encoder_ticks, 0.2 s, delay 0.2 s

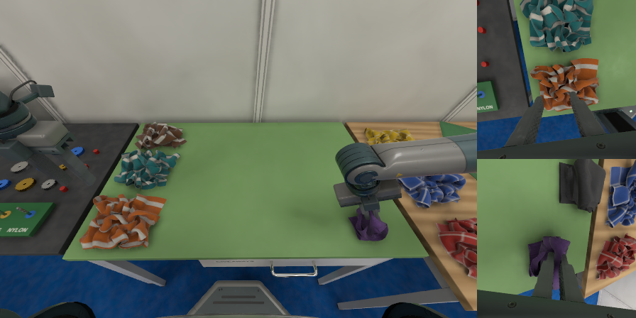R joints 91 57 -109 144 -102 112 -86, 362 -393 866, -5 -55 -84, -8 -83 55, 10. L joints 111 80 -94 134 104 -100 55, 391 408 999, 1 1 -100, 1 -100 -1, 50. Torso joints 643. Base. Head 0 48. Camera 133 1 1366, 67 0 -75, 0 -100 0
3087,2693,812,3686,889,3327,1074,10,3315,2962,979,3570,3228,912,2675,50,643,0,0,2048,2049,2594

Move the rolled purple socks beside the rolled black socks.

3087,2575,730,3664,899,3344,1171,5,3313,2963,978,3571,3227,914,2674,50,644,0,0,2048,2049,2594
